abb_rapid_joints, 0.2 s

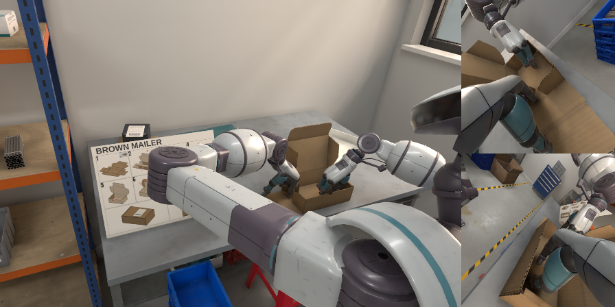R joints 68 56 -42 103 93 -70 -66, 681 -258 24, 21 1 -98, -4 100 1, 13, tips 21 34 153, 23 82 155, 8 54 93. L joints 114 28 -99 95 85 -50 -25, 734 -58 35, 20 18 -96, -3 98 18, 70, tips 21 3 154, 22 -120 155, 8 -54 93. Torso joints 421. Base. Camera -126 542 800, 79 -35 -51, -38 -92 6
T_ROB_R: MoveAbsJ [68.3,55.8,-42.3,102.7,92.9,-69.9,-65.7], vmax, fine, tool0;
T_ROB_R: g_MoveTo 13.3;
T_ROB_R: Set_thumb [21.5,34.4,153.4];
T_ROB_R: Set_index [22.9,82.0,154.8];
T_ROB_R: Set_middle [8.1,54.3,92.6];
T_ROB_L: MoveAbsJ [113.7,27.8,-99.1,94.9,84.8,-50.1,-25.3], vmax, fine, tool0;
T_ROB_L: g_MoveTo 69.9;
T_ROB_L: Set_thumb [21.4,2.9,153.6];
T_ROB_L: Set_index [21.9,-120.4,155.1];
T_ROB_L: Set_middle [8.3,-54.4,92.6];
Set_torso [420.9];
Set_base [0.0,0.0,0.0];

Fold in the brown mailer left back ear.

T_ROB_R: MoveAbsJ [67.6,55.1,-43.0,101.6,92.0,-69.4,-66.2], vmax, fine, tool0;
T_ROB_R: g_MoveTo 26.7;
T_ROB_R: Set_thumb [27.4,28.9,155.0];
T_ROB_R: Set_index [20.9,97.0,156.7];
T_ROB_R: Set_middle [8.0,54.3,92.5];
T_ROB_L: MoveAbsJ [113.9,31.0,-99.1,97.3,85.6,-50.3,-26.3], vmax, fine, tool0;
T_ROB_L: g_MoveTo 57.1;
T_ROB_L: Set_thumb [21.4,-7.5,153.5];
T_ROB_L: Set_index [21.3,-111.1,154.9];
T_ROB_L: Set_middle [8.2,-54.4,93.3];
Set_base [-0.1,0.1,0.0];
